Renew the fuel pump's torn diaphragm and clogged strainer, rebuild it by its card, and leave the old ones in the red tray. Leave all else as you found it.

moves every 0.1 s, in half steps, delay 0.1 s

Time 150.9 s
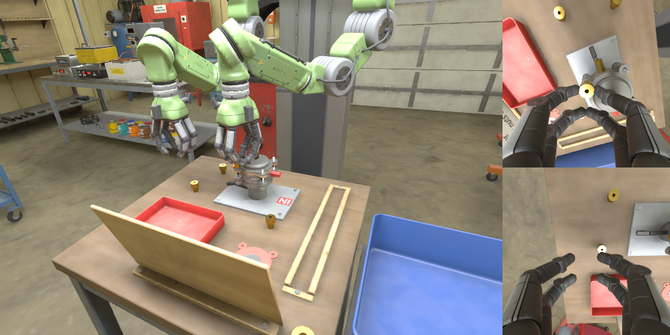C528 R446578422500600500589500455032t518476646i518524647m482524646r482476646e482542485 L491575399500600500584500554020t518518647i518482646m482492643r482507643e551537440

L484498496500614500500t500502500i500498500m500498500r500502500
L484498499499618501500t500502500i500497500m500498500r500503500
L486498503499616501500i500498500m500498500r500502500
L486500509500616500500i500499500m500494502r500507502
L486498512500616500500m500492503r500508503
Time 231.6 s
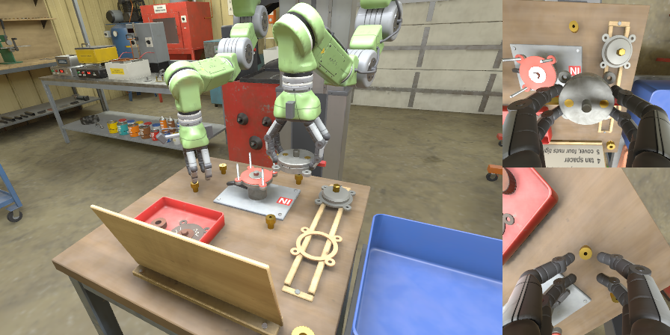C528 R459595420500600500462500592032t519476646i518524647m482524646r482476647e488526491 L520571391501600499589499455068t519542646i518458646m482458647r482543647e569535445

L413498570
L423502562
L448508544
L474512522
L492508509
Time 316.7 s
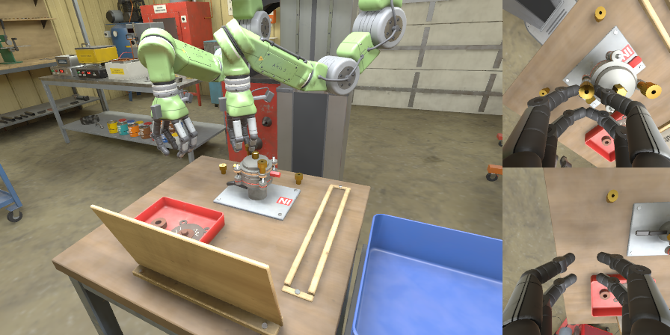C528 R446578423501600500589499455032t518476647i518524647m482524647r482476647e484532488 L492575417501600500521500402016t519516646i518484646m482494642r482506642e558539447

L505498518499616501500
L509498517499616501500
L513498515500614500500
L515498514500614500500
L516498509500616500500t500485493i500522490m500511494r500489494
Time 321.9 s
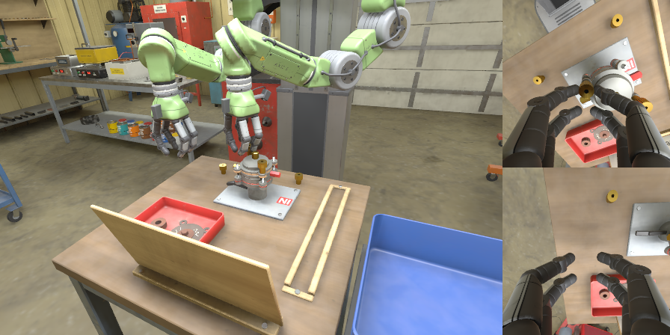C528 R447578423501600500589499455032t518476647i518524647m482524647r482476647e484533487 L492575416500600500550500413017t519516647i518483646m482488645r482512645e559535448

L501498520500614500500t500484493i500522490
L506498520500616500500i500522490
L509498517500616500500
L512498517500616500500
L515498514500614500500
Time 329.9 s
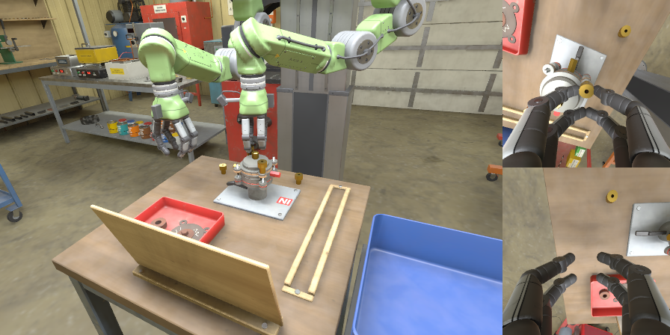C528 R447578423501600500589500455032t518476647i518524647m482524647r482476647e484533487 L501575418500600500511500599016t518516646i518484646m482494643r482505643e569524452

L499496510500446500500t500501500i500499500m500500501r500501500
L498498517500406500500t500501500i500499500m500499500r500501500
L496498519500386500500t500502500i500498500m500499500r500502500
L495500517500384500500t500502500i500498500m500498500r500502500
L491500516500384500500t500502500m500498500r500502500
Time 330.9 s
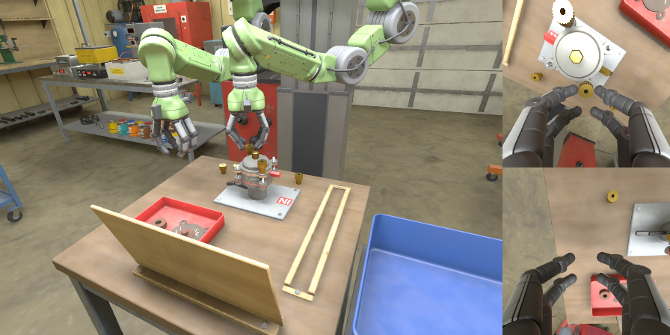C528 R447578423501600500589499455032t518476647i518524647m482524647r482476647e484533487 L495575423500600500401500486024t519520646i518480647m482485645r482515645e564533451

L487498493500382500500m500496501r500504501e483506492
L490500490500384500500r500503501e487498493
L491500486499382501500r500502501e488496492
L495498485499382501500e490498493
L499498483500384500500m500499500r500501500e493500493
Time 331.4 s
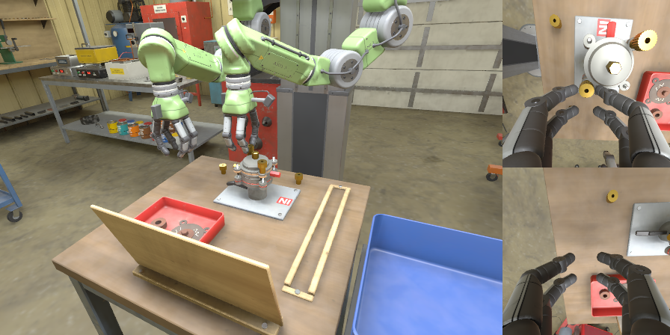C528 R447578423501600500589499455032t518476647i518524647m482524647r482476647e484533488 L492575420500600500468500405025t519520647i518480647m482481646r482519646e560535449

L502500483500384500500r500501500e496500493
L507498484500382500500e498500496
L508498486500390500500e501502496
L508498491500432500500e501504499
L504498498500476500500
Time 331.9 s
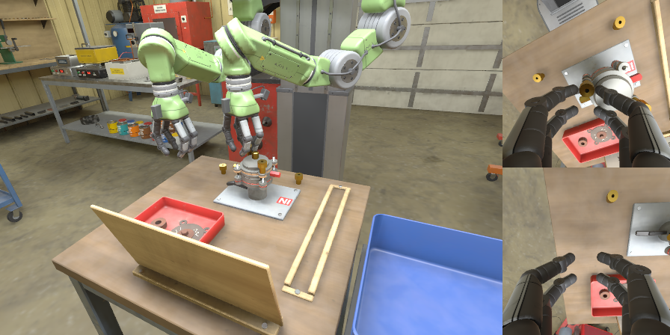C528 R447578423501600500589499455032t518476647i518524647m482524647r482476647e484533487 L493575415500600500566500425025t519520647i518480647m482480646r482520646e559535447

hold
hold
hold
hold
L501500501500504500500t500495500i500505500m500504500r500496500
L501500501499508501500
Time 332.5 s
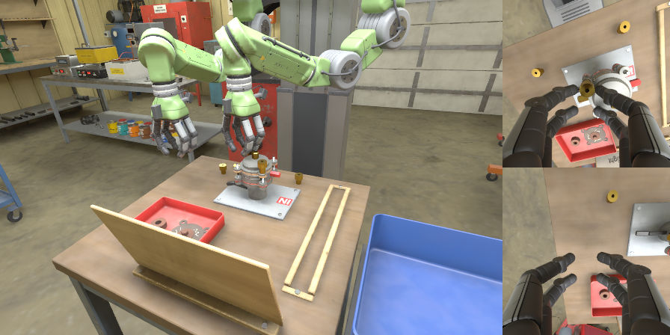C528 R447578423501600500589499455032t518476647i518524647m482524647r482476647e484533487 L493575415500600500569500427024t519520647i518480647m482480646r482520646e559535447

L502500504499512501500t500495500i500505500r500495500
L500500506500520500500t500497499i500504499m500503499r500497499
L497500509500556500500t500490496i500513495m500511496r500488496
L495500514500594500500t500484493i500522490m500519491r500481491
L498498520500612500500t500483492i500525488m500520491r500480490
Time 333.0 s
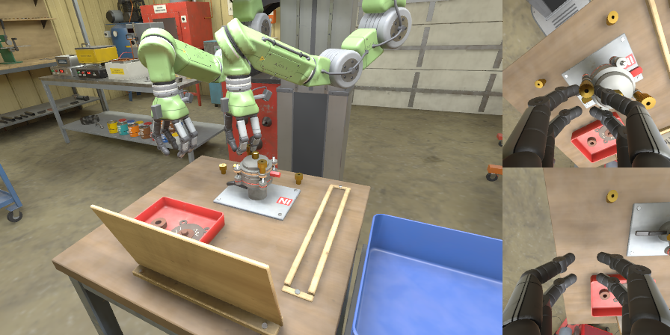C528 R447578423501600500589499455032t518476647i518524647m482524647r482476647e484533487 L492575416500600500541500409017t519516647i518483647m482489644r482510644e559534448

L501498520500616500500t500481492i500526488r500486493
L505498518500616500500
L509498517500616500500
L513498515500614500500t500483493i500525489m500512495r500488495
L515498514500616500500t500484493i500524489m500511495r500490495
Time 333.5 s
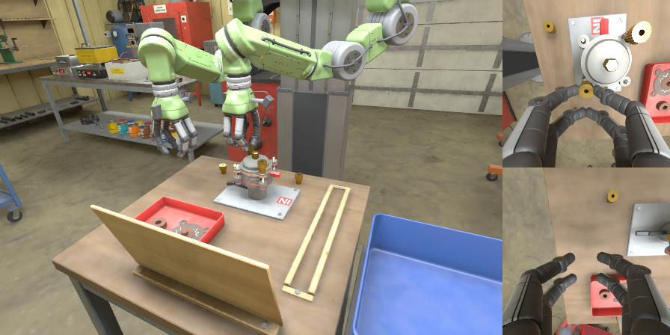C528 R447578423501600500589499455032t518476647i518524647m482524647r482476647e484533487 L493575421500600500430500429016t519516646i518484646m482494642r482505642e562529450

L517498511500614500500t500485494i500522490m500509496r500491496
L519498506500616500500t500486495i500520492m500507497r500492497
L520498502500616500500t499487495i500519492m500506497r500494497e517488505
L520498496500616500500t499488495i500518493m500505498r500495498e516498504
L517498494500616500500t500490496i500515494m500503499r500497499e511504502
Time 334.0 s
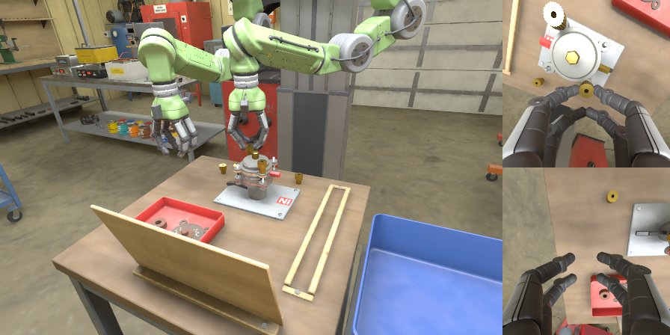C528 R447578423501600500589499455032t518476647i518524647m482524647r482476647e484533487 L497575423500600500402500519016t518516647i518484647m482494643r482506643e567525452

L517498491500616500500t500491497i500514495m500501500r500499500e510502501
L514498488500616500500t500492497i500513496m500501500e506498500
L511498485500616500500t500492497i500511496m500499500r500501500e503498497
L507498484500616500500t500493497i500510496m500498500r500502500e500498497
L504498484499608501500t500494498i500509497m500497501r500503501e498490496
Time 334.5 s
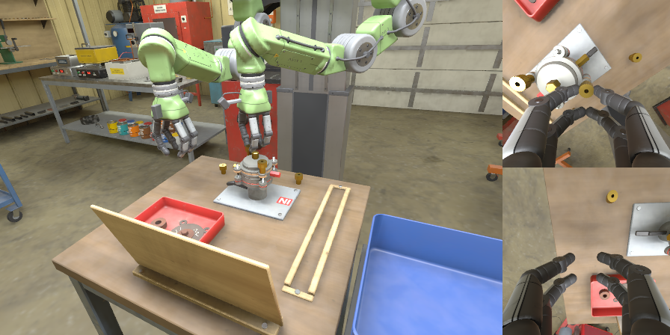C528 R447578423501600500589500455032t518476647i518524647m482524647r482476647e484533487 L501575419500600500482500598017t518516647i518483647m482492643r482508644e569525452

L501498490499568501500e499488499
Lt500491496i500512495m500502499r500498499
Lt500490496i500514495m500505498r500495498
L501498501500500500500
Lt500488496i500516494m500505498r500495498
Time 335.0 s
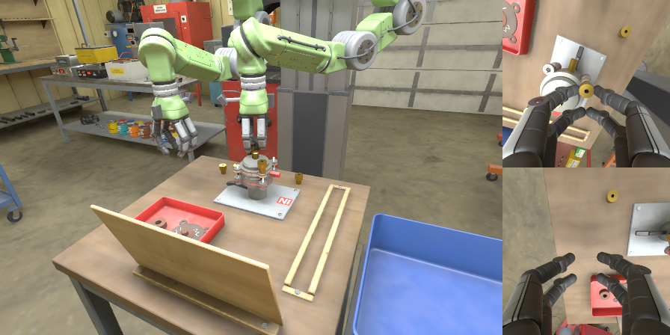C528 R447578423501600500589499455032t518476647i518524647m482524647r482476647e484533488 L501575418500600500512500599017t518516647i518484647m482493643r482507643e569524452

hold
Lt500491497i500512496m500503499r500497499
L501498501500496500500t500497499i500504499m500501500r500499500
L502498504500484500500t500501500i500499500m500499500r500501500
L499498510500446500500t500501500i500499500m500498500r500502500
L499500516500406500500t500502500i500498500m500498500r500502500
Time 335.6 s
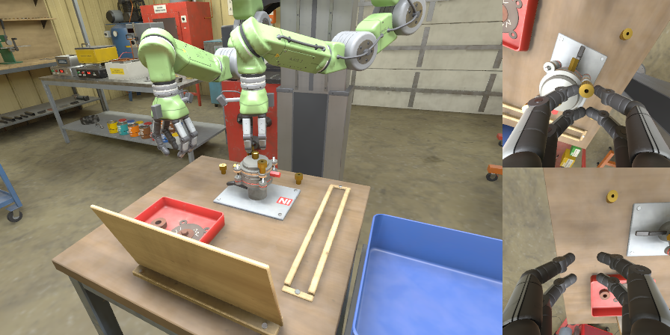C528 R447578423501600500589499455032t518476647i518524647m482524647r482476647e484533488 L501575418500600500501500600019t518518647i518482647m482493643r482507643e569524452

L496500519500388500500t500502500i500498500m500497500r500503500
L494500519500382500500t500503499i500496499m500496500r500504500
L491500516500382500500m500497500r500503500
L486498512500382500500t500501500i500499500m500496501r500505501
L485498508500384500500m500494502r500506502
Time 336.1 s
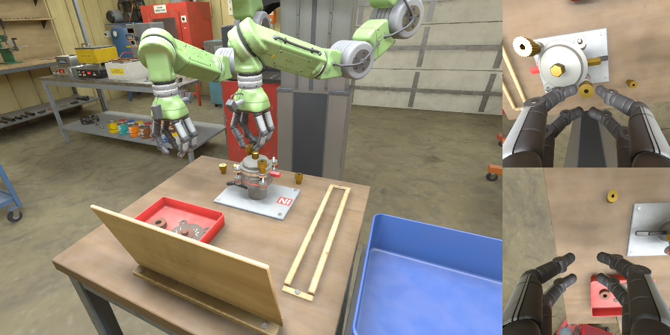C528 R447578423501600500589500455032t518476647i518524647m482524647r482476647e484533488 L498575422500600500413500549027t518521647i518479646m482488643r482512643e568530452

L483500503500384500500t500499500i500501500m500493502r500507502
L484500499500382500500m500494502r500505502
L484498496500382500500m500496502r500504502
L487498493500384500500e480508492
L488498489500384500500e484502491
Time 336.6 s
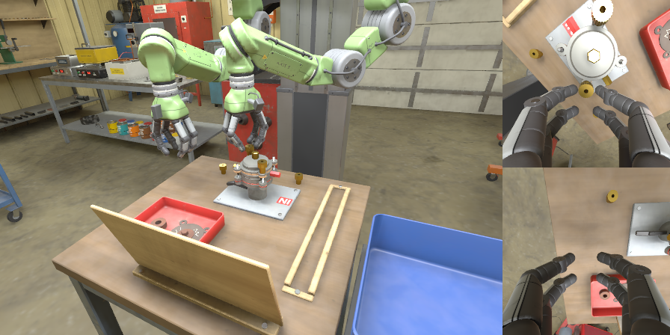C528 R447578423501600500589499455032t518476647i518524647m482524647r482476647e484533488 L493575422500600500417500445025t518520647i518479647m482481646r482519646e562535450

L492500488500384500500e486502492
L495498485499384501500e490500493
L499498483500382500500e493498493
L502498483500384500500e496498493
L507500484500384500500e500500494
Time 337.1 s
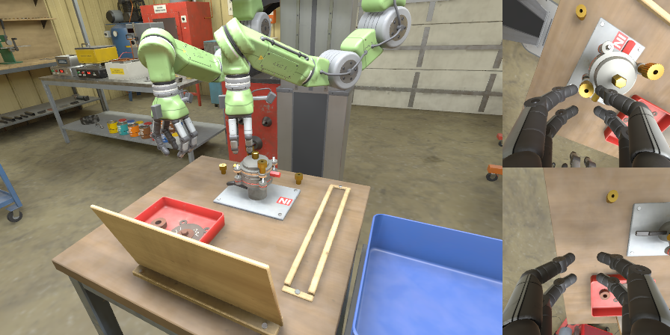C528 R447578423501600500589499455032t518476647i518524647m482524647r482476647e484533488 L492575418500600500512500401025t518520647i518479647m482480647r482520647e559535448

L509500487500392500500e501502496
L507500493500432500500e501502499
L504498498500476500500
hold
L501500501
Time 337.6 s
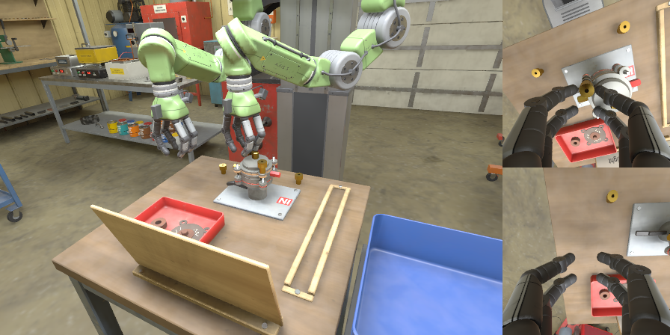C528 R447578423501600500589499455032t518476647i518524647m482524647r482476647e484533488 L493575415500600500569500427025t518520647i518479647m482480647r482520647e559535447

hold
Lt500497500i500503500m500503500r500496500
L501498501499504501500t500495500i500505500m500505500r500494500
L500498503499508501500t500495500m500505500r500495500
L502500504500512500500t500499499i500502499m500502499r500497499
L500500506500520500500t500493497i500510496m500509496r500490496
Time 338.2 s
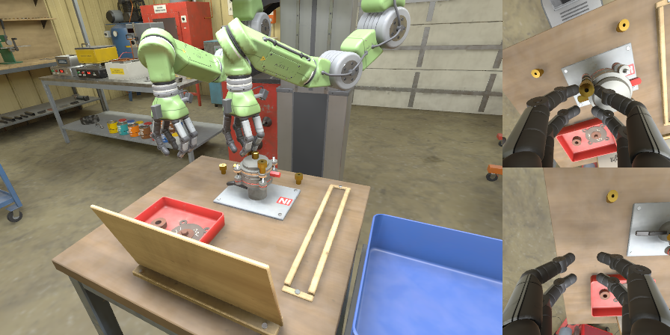C528 R447578423501600500589499455032t518476647i518524647m482524647r482476647e484533488 L493575415500600500566500425019t518517647i518482647m482484647r482515647e559535447

L497500509500556500500t500486494i500519492m500518492r500482491
L495498514500594500500t500483492i500523489m500521490r500479489
L498498520500612500500t500484493i500522490m500514493r500486493
L501498520500614500500t500483493i500523490m500514494r500486494
L505498518500616500500
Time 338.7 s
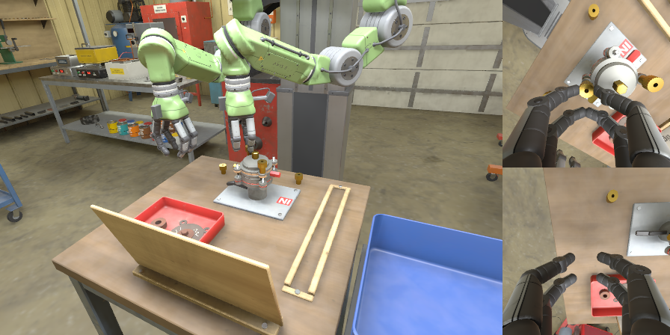C528 R447578423501600500589499455032t518476647i518524647m482524647r482476647e484533488 L492575418500600500498500400016t518516646i518484646m482494642r482505642e560532449

L509498517500616500500
L513498515500616500500i500524489
L515498514500614500500t500484493i500523490m500513493r500487493
L517498511500614500500t500485494i500522491m500511494r500489494
L519498506500616500500t500486495i500520492m500510495r500490495
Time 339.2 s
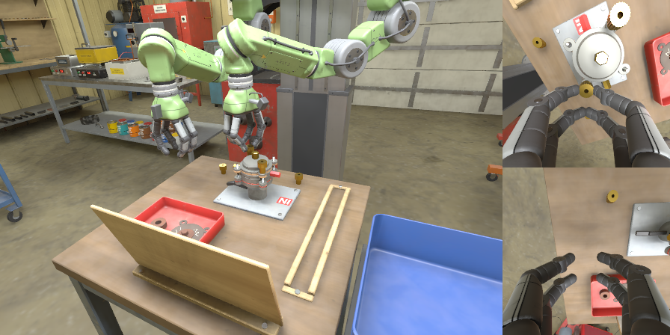C528 R447578423501600500589499455032t518476647i518524647m482524647r482476647e484533488 L494575422500600500416500445016t518515646i518484646m482494643r482505643e563528451

L520498502500616500500t500487495
L521498498500616500500i500519492m500509496r500491496e516496504
L517498494500616500500t500489495i500517493m500506497r500494497e514506502
L517498491500616500500t500490496i500514495m500504498r500496498e510504501
L514498488500616500500t500492496i500513495m500503498r500497498e506500500
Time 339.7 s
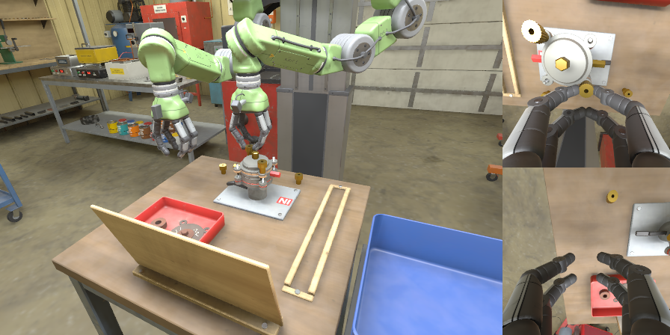C528 R447578423501600500589499455032t518476647i518524647m482524647r482476647e484533487 L499575422500600500419500559016t518515646i518483646m482494643r482505643e569526452

L511498485500614500500t500492497e503500497
L507498484499616501500t500491497i500514495m500504498r500496498e500496497
L504498484499608501500t500487495i500519492m500509496r500491496
L501498490500566500500t500485494i500521491m500511495r500489495
L500498497500524500500
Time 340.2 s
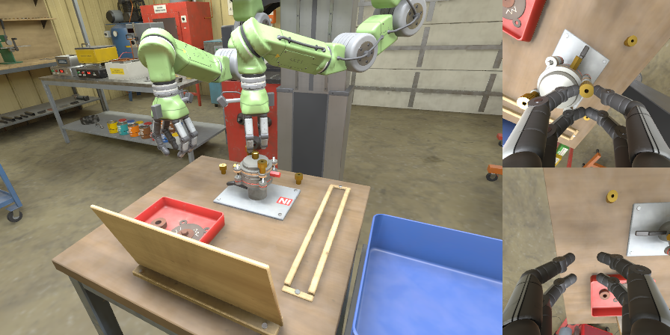C528 R447578423501600500589500455032t518476647i518524647m482524647r482476647e484533487 L501575418500600500501500600017t518516647i518484646m482493643r482505643e569525452

Li500519492m500510496r500491496
Lt500487495i500518493m500508497r500492497
Lt500490496i500513495m500506497r500494497
L500498503500496500500t500497499i500505499m500502499r500498499
L500498503500484500500t500501500i500499500m500499500r500500499
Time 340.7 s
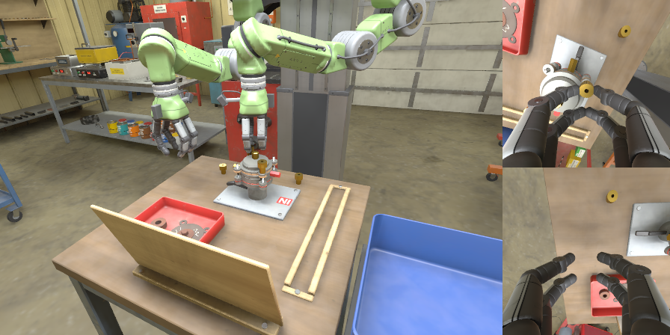C528 R447578423501600500589500455032t518476647i518524647m482524647r482476647e484533487 L501575418500600500512500599017t518516647i518484646m482493643r482505643e569524452

L499498510500446500500t500501500m500499500r500501500
L499498516500406500500t500502500i500498500m500498500r500502500
L496500519500386500500t500502500i500498500m500498500r500502500
L494500519500382500500t500503500i500497500m500497500r500503500
L491500516500382500500t500502500
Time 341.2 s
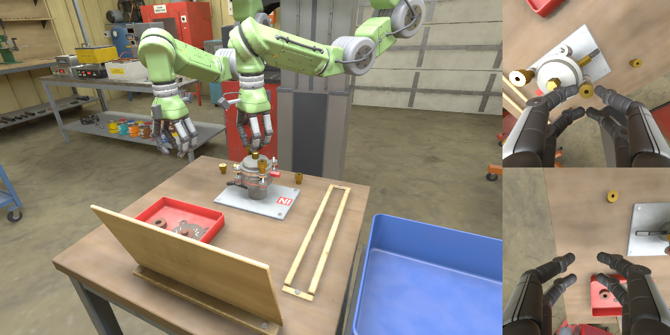C528 R447578423501600500589499455032t518476647i518524647m482524647r482476647e484533487 L499575421500600500434500575024t518520647i518480647m482490644r482508643e568529452

L489500512500384500500t500500499m500496501r500505501
L485500508500384500500i500500499m500494502r500508502
L483500503500384500500t500499500i500501500m500493503r500508503
L483498501500382500500m500494502r500507502
L484498496500382500500m500496501
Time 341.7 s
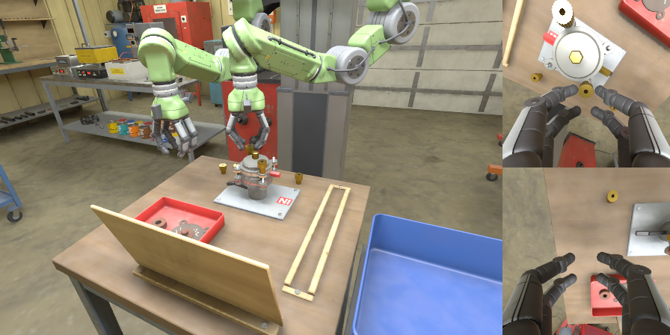C528 R447578423501600500589500455032t518476647i518524647m482524647r482476647e484533487 L495575423500600500401500485025t518520646i518480646m482484646r482516646e564533451

L487498493500384500500m500497500r500503501e484506493
L490500490500384500500e487498493
L492500488500384500500m500499500e490498493
L495498485499382501500i500499500e490502493
L498498482499382501500e493502493
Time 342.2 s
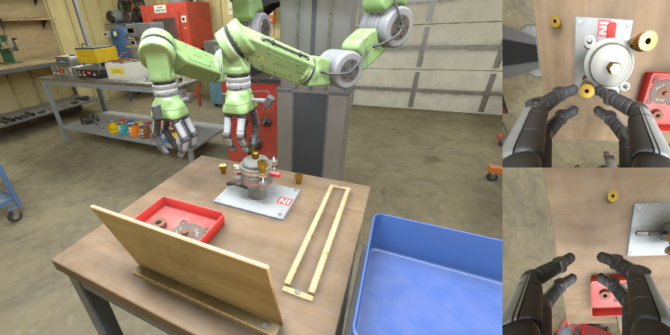C528 R447578423501600500589499455032t518476647i518524647m482524647r482476647e484533488 L492575420500600500468500405024t518520647i518480647m482480646r482520647e560535449

L502500483500384500500e494502492
Re499498499 L507502484500384500500e497504494
L509504487500390500500e501504496
Re500498500 L507502493500432500500e503502497
L504500498500476500500
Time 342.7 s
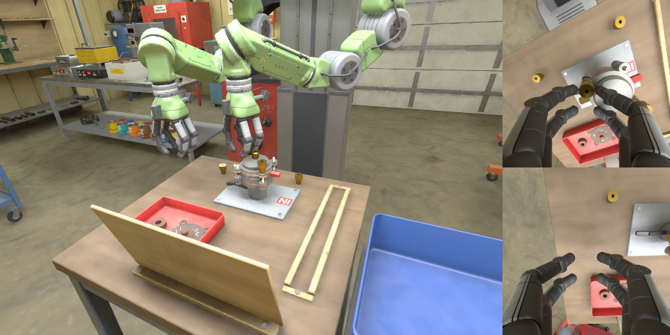C528 R447578423501600500589499455032t518476647i518524647m482524647r482476647e484533487 L493576415500600500566500424025t518520647i518479647m482480646r482520647e559536447

hold
hold
L500498503499506501500t500497500i500503500m500502501r500497500
L500498503499510501500t500494500i500505500m500504501r500495500
L500500503500512500500i500505500m500505500r500495500
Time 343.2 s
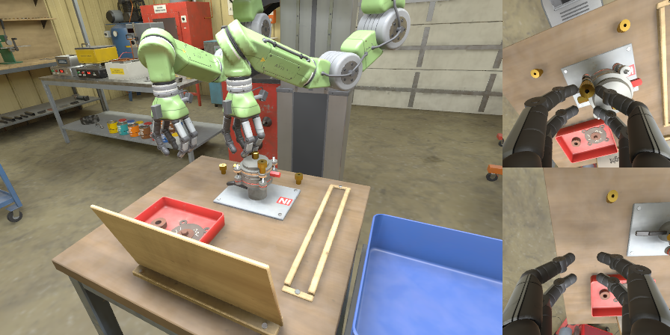C528 R447578423501600500589499455032t518476647i518524647m482524647r482476647e484533488 L493576415500600499567500426022t518519647i518480647m482481647r482519647e559536447

L500500503500518500500t500498499i500501499m500502499r500499499
L497498509500552500500t500493497i500509496m500509496r500491496
L496500516500586500500t500485493i500521491m500520491r500480491
L498498517500602500500t500478489i500531484m500528485r500471485
L501498517500604500500t500478489m500522488r500478488
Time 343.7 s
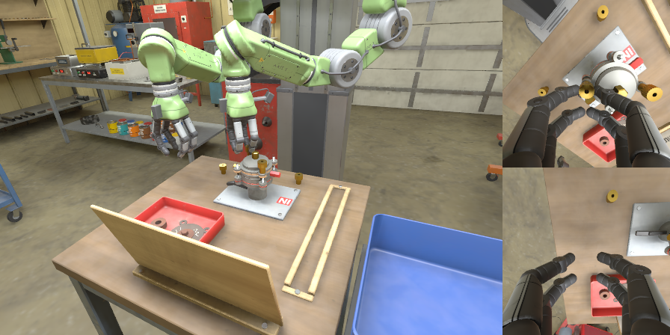C528 R447578423501600500589499455032t518476647i518524647m482524647r482476647e484533488 L492576417500600500524500403016t518516646i518484646m482494642r482506642e559534448

L503498517500606500500t500477489i500531484m500520489r500480489
L506496517500606500500
L510496515500604500500
L512498514500604500500
L515498511500604500500
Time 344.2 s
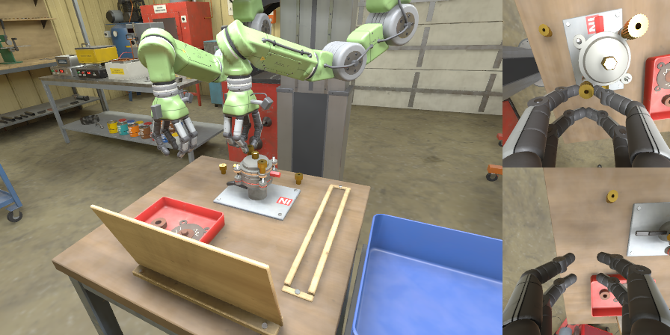C528 R447578423501600500589499455032t518476647i518524647m482524647r482476647e484533488 L493576421500600500432500427015t518515646i518484646m482495642r482505642e562530450

L516496509500606500500
L517496505500606500500
L517498502500606500500
L518498498499604501500
L518496495499604501500
